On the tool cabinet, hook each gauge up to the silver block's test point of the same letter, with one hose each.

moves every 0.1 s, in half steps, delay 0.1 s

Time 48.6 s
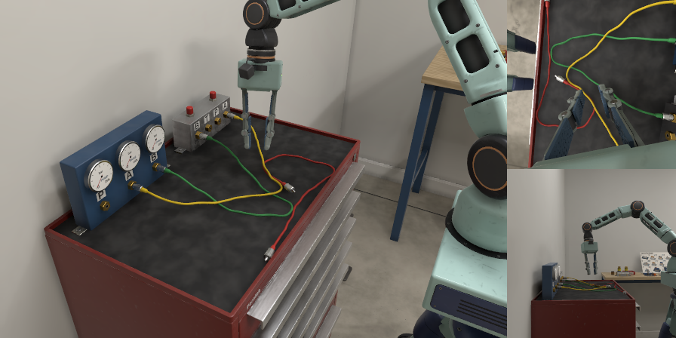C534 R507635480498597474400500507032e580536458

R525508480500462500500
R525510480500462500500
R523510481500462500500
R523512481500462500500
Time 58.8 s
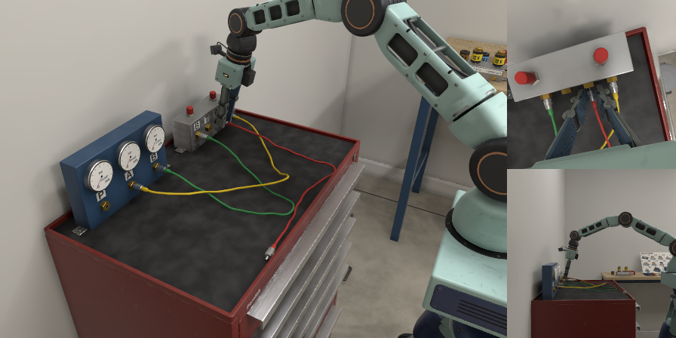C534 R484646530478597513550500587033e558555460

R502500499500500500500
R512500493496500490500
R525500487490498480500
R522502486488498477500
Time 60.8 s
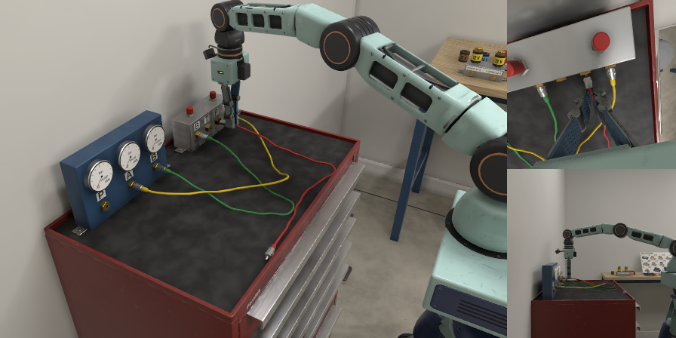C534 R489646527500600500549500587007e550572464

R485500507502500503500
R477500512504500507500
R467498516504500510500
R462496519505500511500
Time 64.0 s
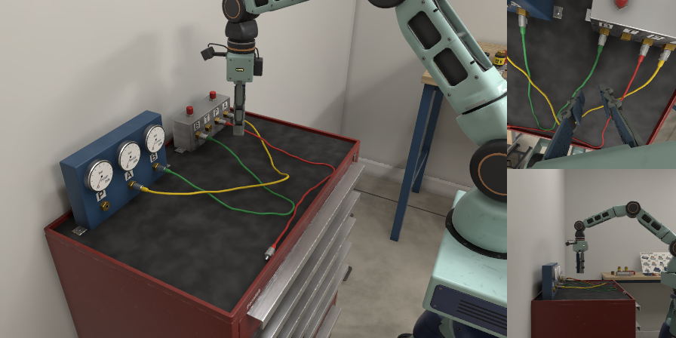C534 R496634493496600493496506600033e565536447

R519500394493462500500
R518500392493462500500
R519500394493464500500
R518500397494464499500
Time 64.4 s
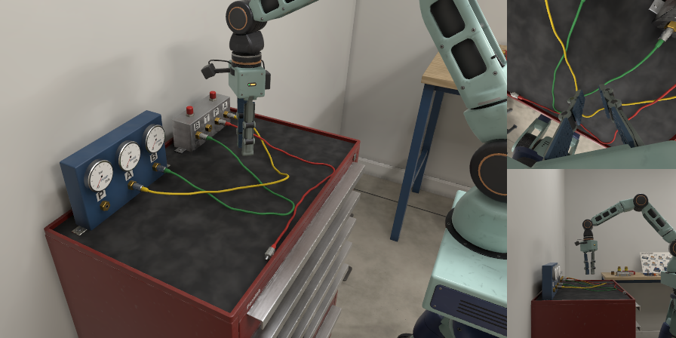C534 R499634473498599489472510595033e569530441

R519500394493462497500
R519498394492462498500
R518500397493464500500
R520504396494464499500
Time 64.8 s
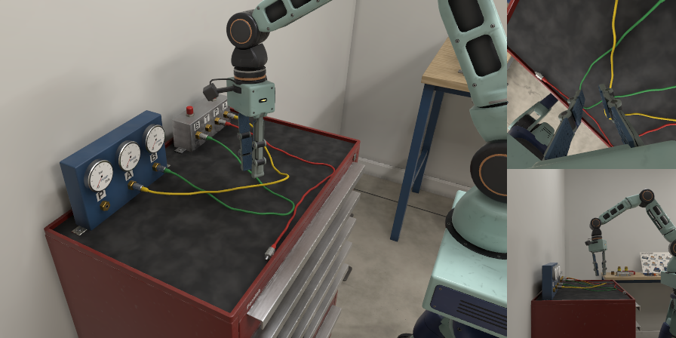C534 R503634447503599485443514581033e574523431

R520510396493464497500
R517516395493462497500
R517526402493462497500
R516532412495464496500
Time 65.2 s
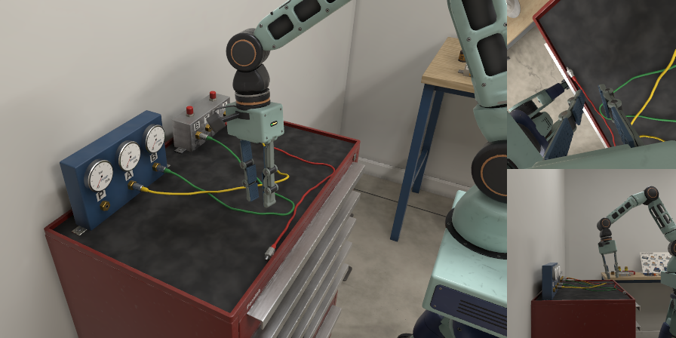C534 R507637425509598483423518562033e574521426

R513534430495468496500
R507528455496476498500
R503516479497488499500
R502506492
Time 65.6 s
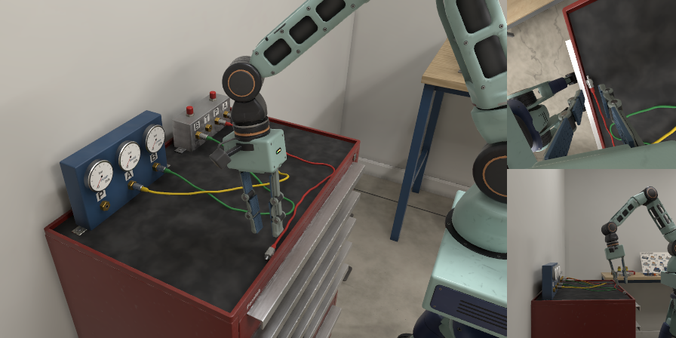C534 R509643414514598483414521546033e570523426

hold
hold
R502510499500500500492
R504522495
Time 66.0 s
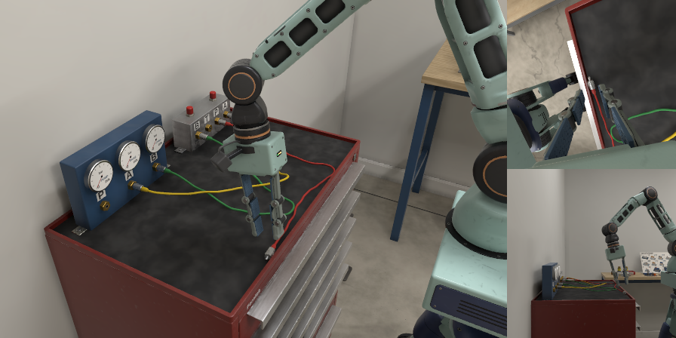C534 R509644414514597483414521546033e570523426

R505530492
R504534495
R503530498
R502524499
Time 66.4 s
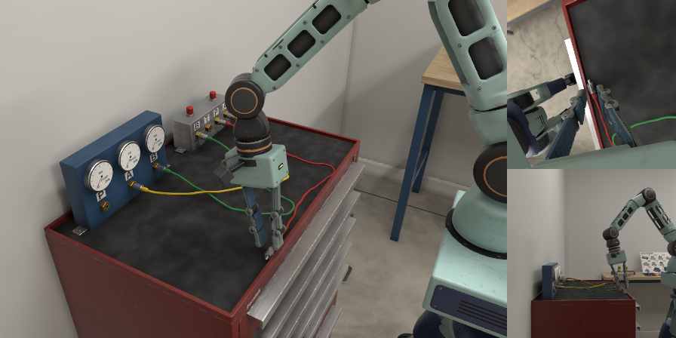C534 R510650412514597483414521546025e567525427

R496512500
R493504504
R490502506
R488502507
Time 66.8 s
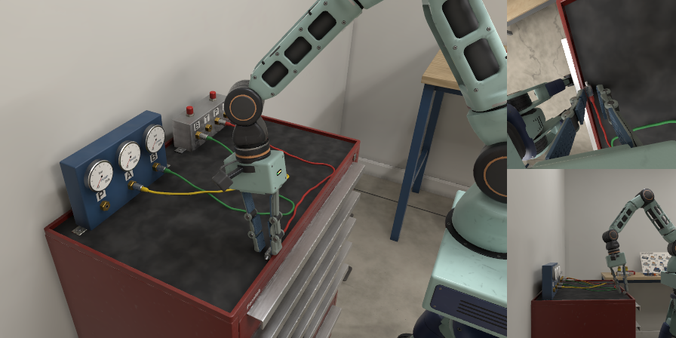C534 R509653413514597483414521546025e565526428

R487502506
R487502506
R490502506
R492504505
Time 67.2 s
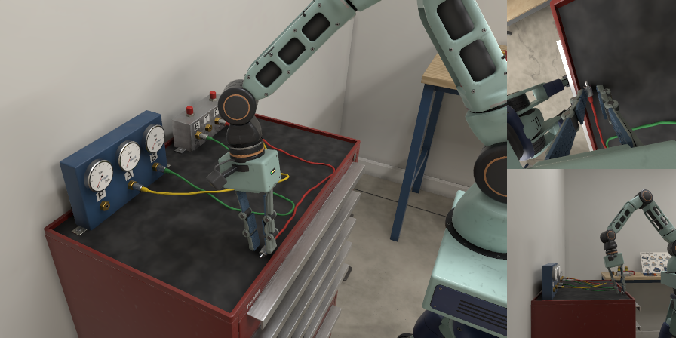C534 R506653414514597483414521546025e563528429

R495502503
hold
hold
hold
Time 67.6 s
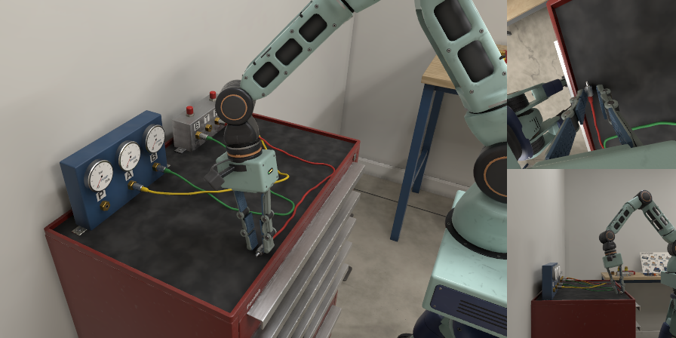C534 R506654415514597483414521546025e562528429

hold
R501502502497504511500
R503504501496508519500
R508502502494508525500
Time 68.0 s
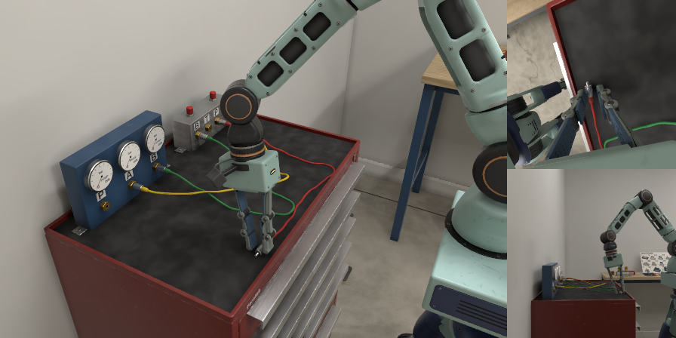C534 R506654415506598481414515548025e566526429

R507504500495510526500
R507504503496510524500
R507504503497508518500
R502504503499506510500
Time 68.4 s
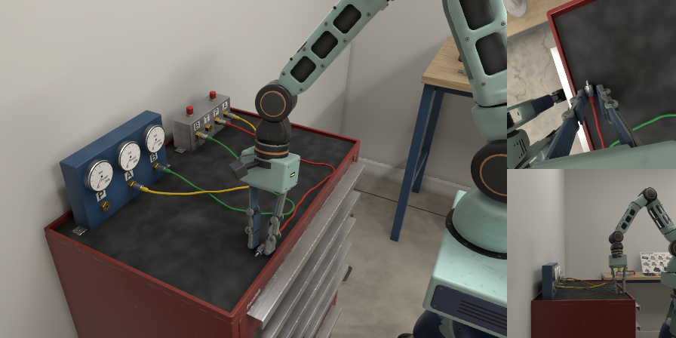C534 R507654415489597478415502553025e573522430

R501504502499502503500
R500502500
R500502500499500498476
hold
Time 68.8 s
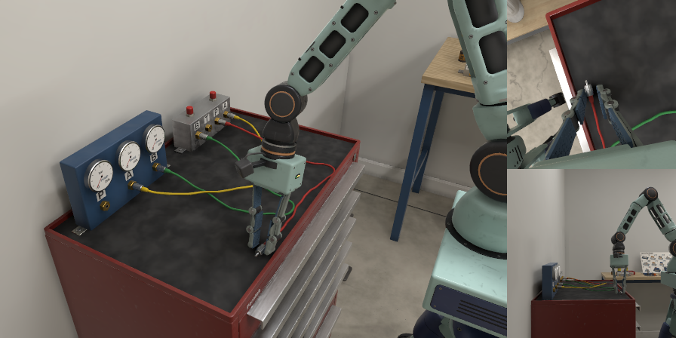C534 R507654415485596478416500555024e576521430

hold
hold
hold
hold
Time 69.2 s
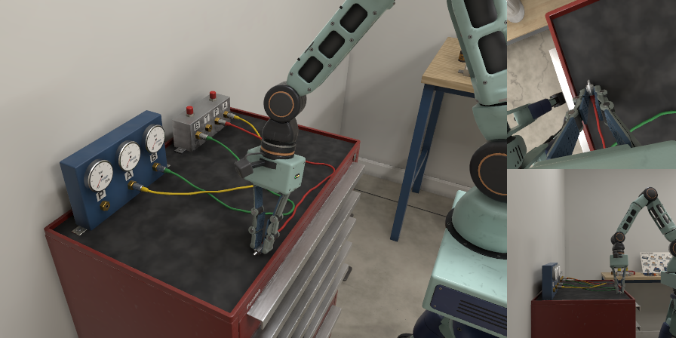C534 R507654416486596478416500555014e576522431

hold
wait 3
R501502497
hold
hold
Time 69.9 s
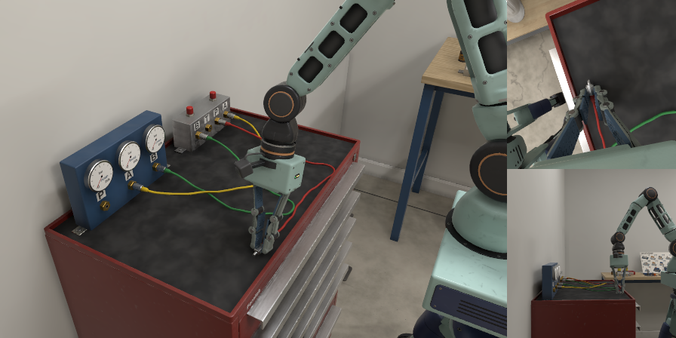C534 R507654415486596478416500555013e576522430

hold
R500484500500510500500
R499462498500520500500
R493440500500530500500
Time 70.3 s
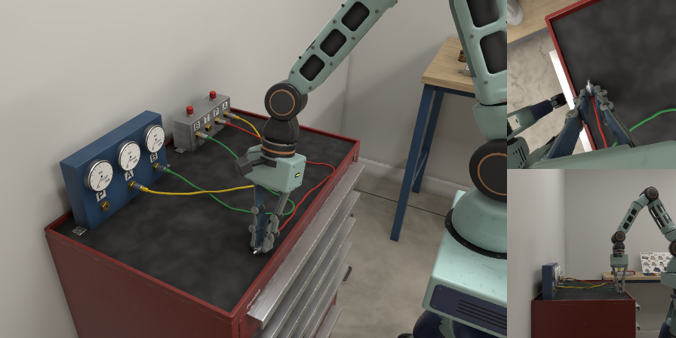C534 R507652415485596479419500559013e577521430

R482434502500536500500
R461444505500538500500
R442462505500538500500
R429482507499538498500
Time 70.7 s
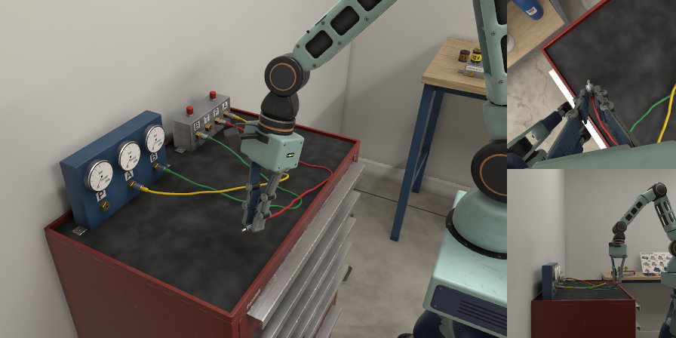C534 R502640416479596484437500578013e583516421

R423494508500540500500
R423502508501540502500
R423504508501540502500
R425502509501538502500
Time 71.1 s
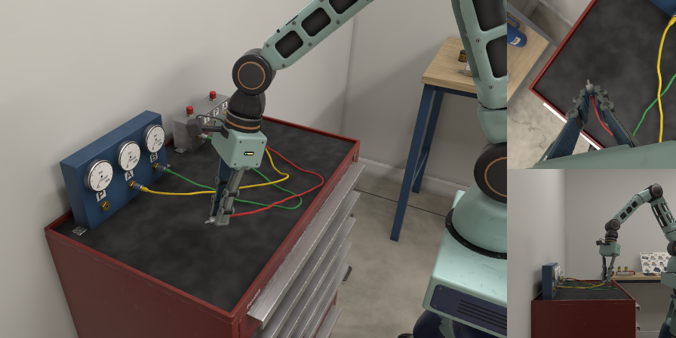C534 R485638418476597490463501593013e575519420

R424502507501538502500
R424502507501540502500
R423502508501540502500
R424504510501538502500
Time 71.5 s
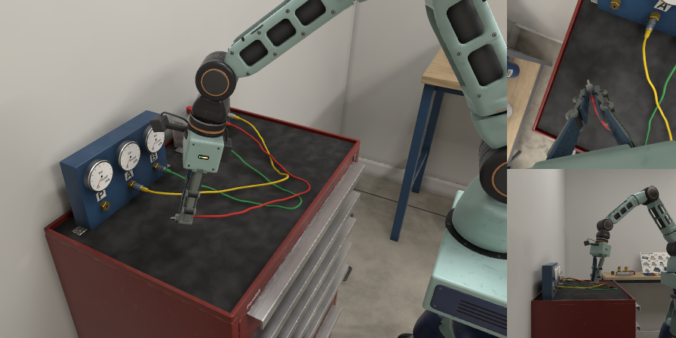C534 R468639420474597497492500600013e563525417

R425506512501538502500
R426510513501540502500
R429514514501538502500
R429518518501538502500
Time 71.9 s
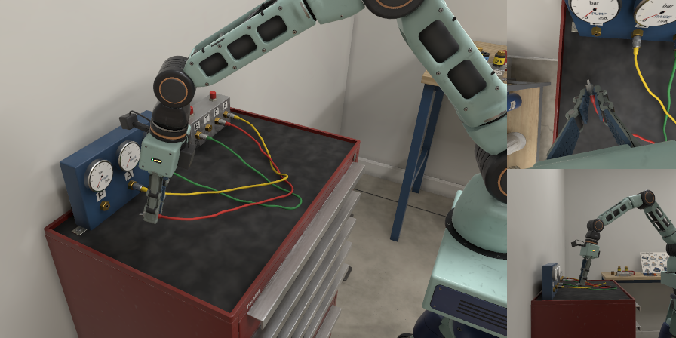C534 R452640422474596505520500598013e550533413

R431522522501538502500
R444522521501534502500
R458520517501526502500
R479512511
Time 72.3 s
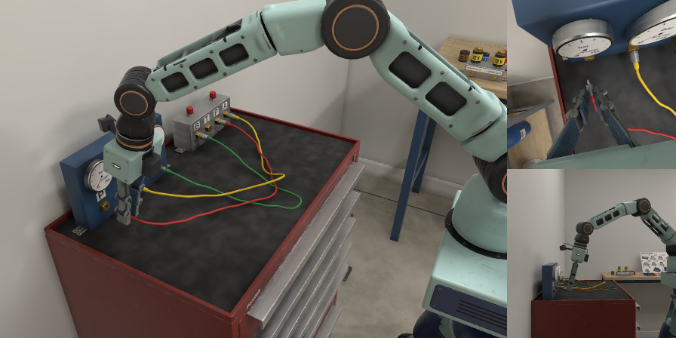C534 R438645427477596513547500588013e536548409

hold
hold
R500498500500502500500
hold
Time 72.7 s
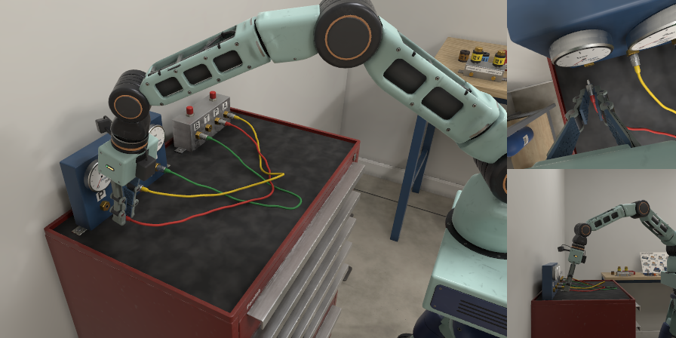C534 R437646428476596513548500588013e536548409

hold
hold
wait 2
R498500504
R495500510
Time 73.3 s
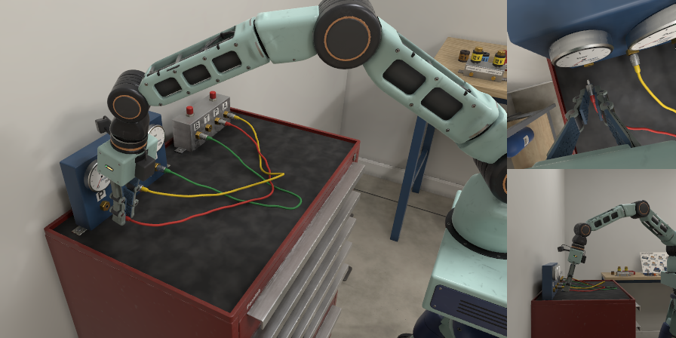C534 R437646428477596513549500587013e536549409

R491500513
R490498514
R488498515
R488500515
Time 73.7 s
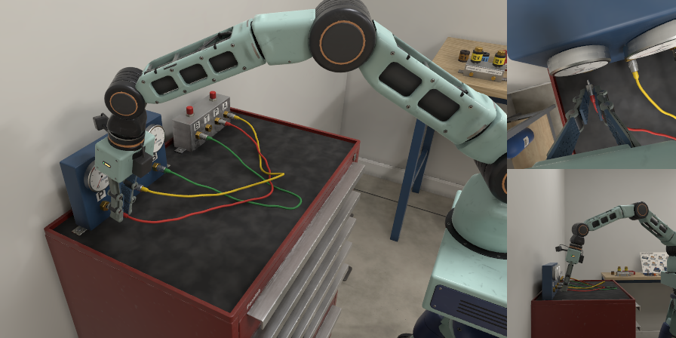C534 R435646431477596513549500587013e534551410

R484500512
R483500511
R485500510
R482498509500500504500
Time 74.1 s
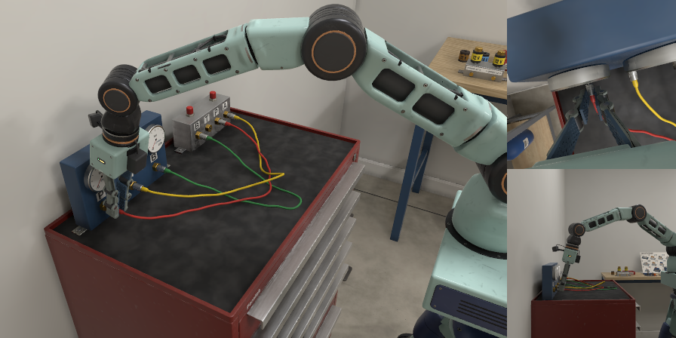C534 R432646433477597513549500587013e532555412

R479498511501500506500
R475498513
R472496515505500508500
R469496519
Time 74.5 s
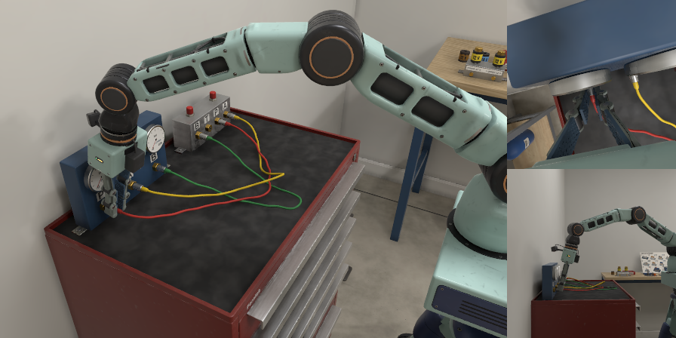C534 R432646433478597513549500587013e531557412

R466496521505498511500
R464496522
hold
hold
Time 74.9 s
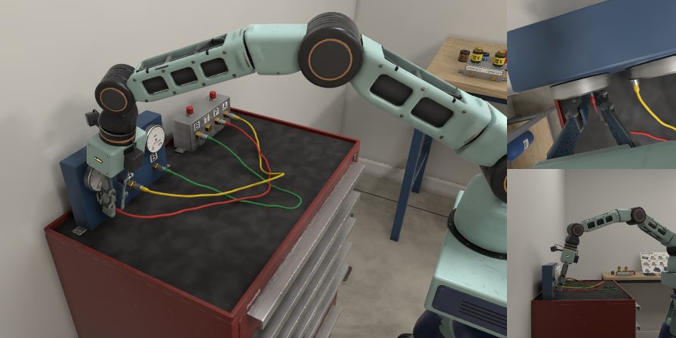C534 R431646434477596513548500588013e531558412

R473494517
hold
R475494516
R481496512503500508500
R488496507501500506500
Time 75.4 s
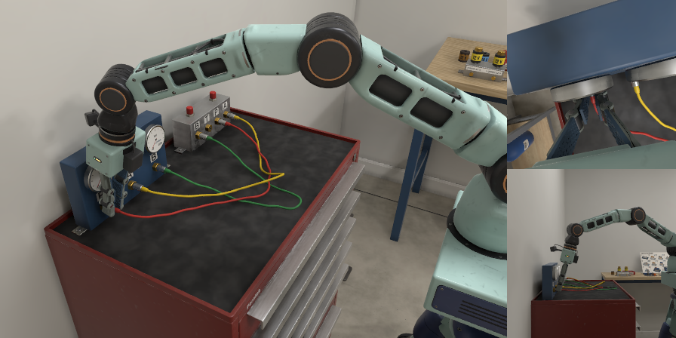C534 R430646434476596513548500588013e531557412

R497496502501500502500
R501498497500500500500
R503498498
hold
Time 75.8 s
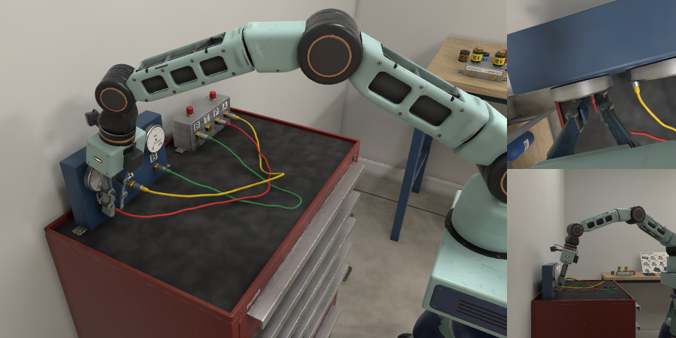C534 R430646434476596513548500588013e531556412

hold
R502498499500500500519
R499494498
R505480497
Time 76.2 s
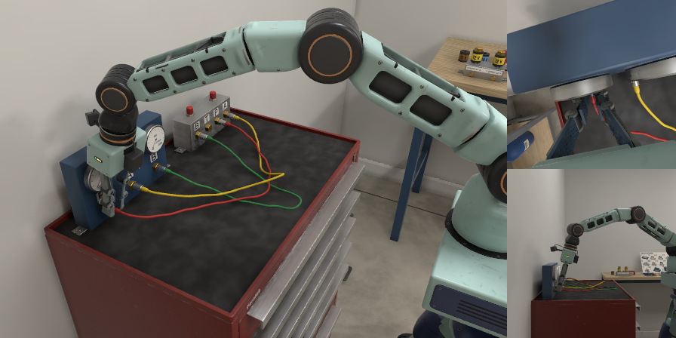C534 R430645434476596513548500588025e531556412

R514462492
R527438486
R540420477
R555420471
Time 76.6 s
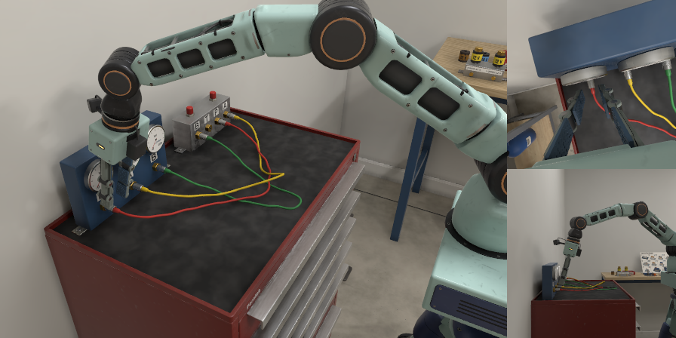C534 R434635432475596513548500588032e535550411

R566424466
R569434464
R567440463
R553456472
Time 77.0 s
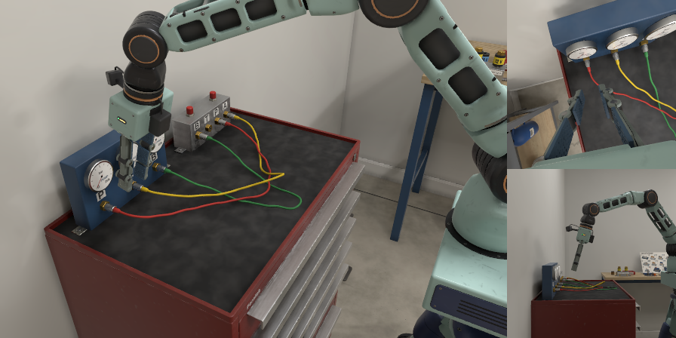C534 R448620424475596513548500588032e549534407

R537470479
R517488489
hold
hold
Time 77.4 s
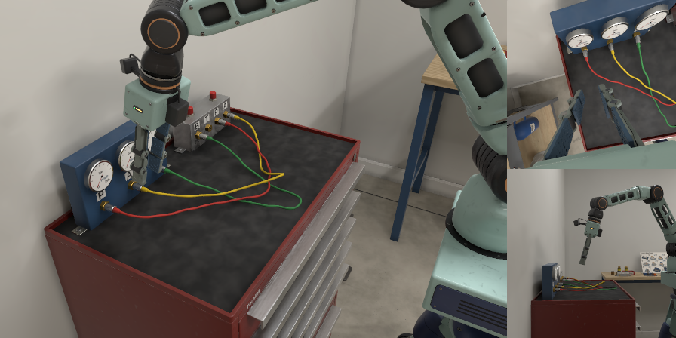C534 R455614420475596513548500588032e557527405

R500500500
hold
hold
hold
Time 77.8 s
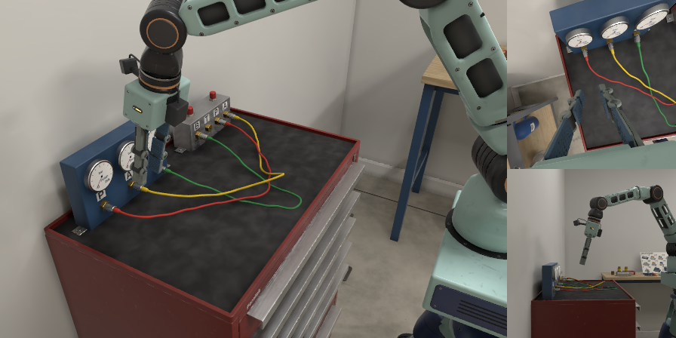C534 R455614420476596513548500588032e557527405

hold
hold
hold
hold
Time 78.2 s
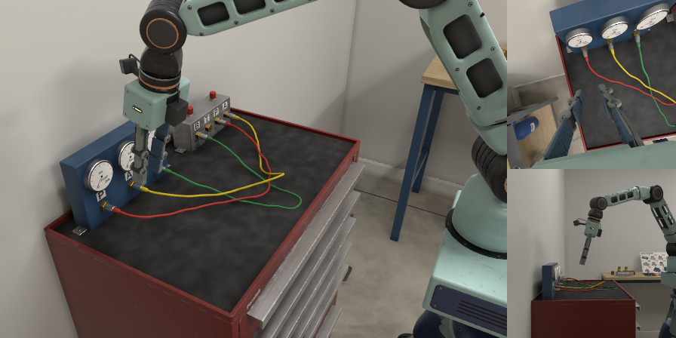C534 R455614420476596513548500588032e557527405

hold
hold
hold
hold
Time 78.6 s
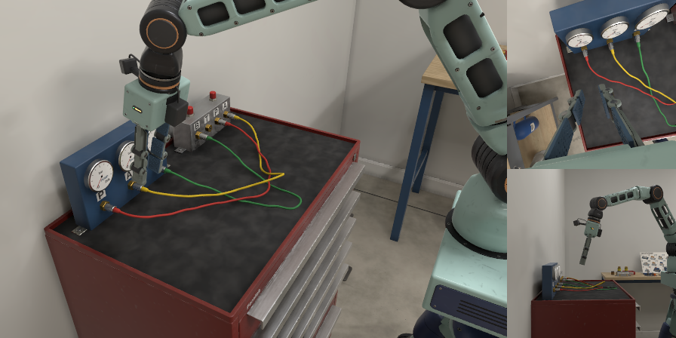C534 R455614420476596513548500588032e557527405

done
